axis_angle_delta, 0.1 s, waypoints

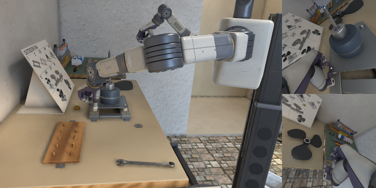R 547 -313 257, 0 0 -100, 100 5 0, 10, tips 17 29 107, 17 65 108, 6 44 74, -10 40 66, -21 39 60. L 613 253 29, 4 -3 -100, -74 67 -4, 9, tips 18 -31 106, 17 -67 110, 6 -43 74, -10 -40 66, -22 -39 59. Base. Camera 165 1128 414, 25 -92 -31, -96 -28 6

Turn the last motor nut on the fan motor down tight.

right position: -0.2 -0.1 0.0; rotation: 0.17 0.14 -0.97 0.8; gripper: 1.1; thumb: 0.0 0.0 0.0; index: 0.0 0.0 0.0; middle: 0.0 0.0 -0.1; ring: 0.0 0.0 0.0; little: 0.0 0.0 0.0
left position: -1.4 -1.2 1.2; rotation: 0.05 0.14 0.99 16.0; gripper: 0.8; thumb: 0.0 0.2 0.0; index: 0.2 0.8 -0.6; middle: 0.1 0.0 -0.1; ring: 0.0 0.0 0.0; little: 0.0 0.0 0.0
base: 0.0 0.0 0.0
